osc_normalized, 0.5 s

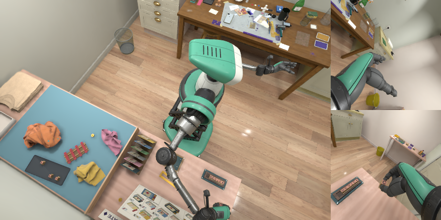R 356 -578 266, 6 27 -96, 94 32 15, 5, tips 16 32 124, 16 59 125, 7 45 63, -10 43 56, -22 42 51. L 483 451 329, 98 -2 18, -6 -96 27, 96, tips 15 12 123, 21 -106 124, 4 -106 125, -13 -107 122, -28 -104 102. Base. Camera 66 -655 1390, -19 36 -91, 88 47 -1

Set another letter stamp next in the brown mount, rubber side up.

[-0.175, 0.328, -0.406, -0.002, 0.013, 0.485, 1.00, 0.000, 0.000, 0.000, 0.000, 0.000, 0.000, 0.000, 0.000, 0.000, 0.000, 0.000, 0.000, 0.000, 0.000, 0.000, 0.000, 0.000, 0.000, 0.000, 0.000, 0.000, -1.00, 0.000, 0.000, 0.000, 0.000, 0.000, 0.000, 0.000, 0.000, 0.000, 0.000, 0.000, 0.000, 0.000, 0.000, 0.000, 0.000, 0.000, 0.000]
